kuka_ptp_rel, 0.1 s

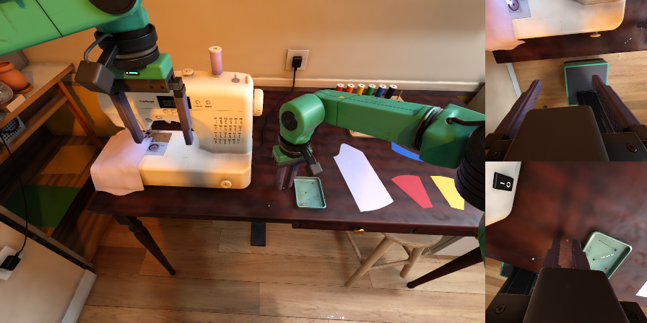R joints 98 27 -115 71 -76 73 -158, 497 -92 24, 0 0 -100, 31 -95 0, 18. L joints 131 49 -102 111 122 -99 62, 422 160 253, 0 0 -100, 0 -100 0, 80. Torso joints 627. Camera 133 4 518, 67 3 -74, 5 -100 0

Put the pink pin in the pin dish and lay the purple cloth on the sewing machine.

R: PTP_REL {A1 -0.67, A2 -0.21, A3 -0.13, A4 -0.52, A5 -0.20, A6 -0.53, A7 -0.22}
